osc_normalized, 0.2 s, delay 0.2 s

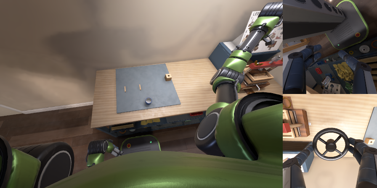R 545 -743 1150, 0 0 -100, -12 99 0, 87, tips 0 -50 145, 12 53 147, -12 53 147. L 110 153 758, -32 -47 -82, 60 57 -56, 44, tips 0 31 146, 12 -30 147, -12 -30 147. Base. Head -9 60. Camera 98 -12 1566, 49 -7 -87, -15 -99 0

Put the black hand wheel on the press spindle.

[-0.022, -0.039, 0.023, 0.002, 0.001, -0.015, -0.14, 0.000, 0.000, 0.000, 0.000, 0.000, 0.000, 0.000, 0.000, 0.000, 0.000, 0.000, 0.000, 0.000, 0.000, 0.000, 0.31, 0.000, 0.000, 0.000, 0.000, 0.000, 0.000, 0.000, 0.000, 0.000, 0.000, 0.000, 0.000, 0.000, 0.000]
